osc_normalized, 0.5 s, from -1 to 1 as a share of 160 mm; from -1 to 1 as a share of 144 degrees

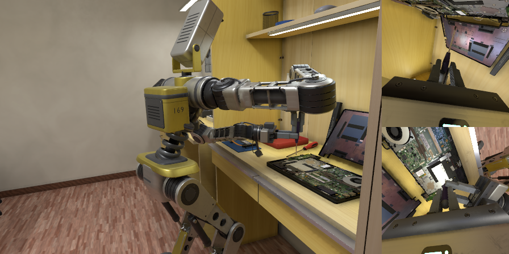R 295 -343 164, 0 0 -100, -84 54 0, 13. L 292 -336 140, 46 -89 0, 89 46 0, 22. Base. Camera -572 -837 399, 58 78 -22, 80 -60 -5

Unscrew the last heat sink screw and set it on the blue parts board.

[-0.004, -0.001, -0.001, 0.000, 0.000, 0.000, 0.48, 0.003, -0.008, 0.000, 0.000, 0.000, 0.000, 1.00, 0.000, 0.000, 0.000]
